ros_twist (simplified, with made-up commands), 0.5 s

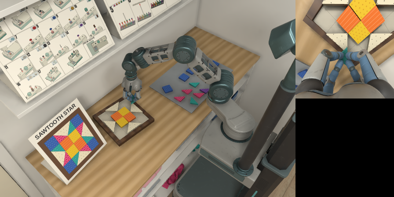R 620 150 72, -1 0 -100, 99 -14 -1, 15, tips 0 -18 158, 17 0 157, 0 17 158, -19 0 158. Base. Camera -102 852 1229, 43 -49 -76, -76 -65 -1

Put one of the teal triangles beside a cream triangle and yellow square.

twist: {linear: {x: 0.066, y: 0.122, z: -0.006}, angular: {x: 0.00, y: 0.00, z: 0.00}}
gripper: {position: 0.000}
thumb: {thumb_x: 0.000, thumb_y: 0.000, thumb_z: 0.000}
index: {index_x: 0.000, index_y: 0.000, index_z: 0.000}
middle: {middle_x: 0.000, middle_y: 0.000, middle_z: 0.000}
ring: {ring_x: 0.000, ring_y: 0.000, ring_z: 0.000}
cmd_vel: {linear: {x: 0.000, y: 0.000}, angular: {z: 0.000}}
